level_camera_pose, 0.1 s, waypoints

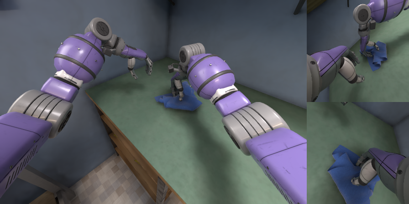R 121 382 466, 13 95 -29, -25 32 91, 44, tips 15 17 124, 21 76 125, 4 76 125, -13 77 122. L -49 273 489, 16 99 7, -91 17 -39, 44, tips 15 -18 124, 21 -76 125, 4 -76 125, -12 -77 121. Base. Head 5 42. Camera 410, 0 67 74, 100 0 0
R530596367513595471475532591044t500500500i500500500m500500500r500500500 L488568372516599507409517461044t500500500i500500500m500500500r500500500 B500500500 E500500

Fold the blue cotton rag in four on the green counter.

R530596366513595470475532591044i500501500 L488568372515599507410517460045r500501500 E501500
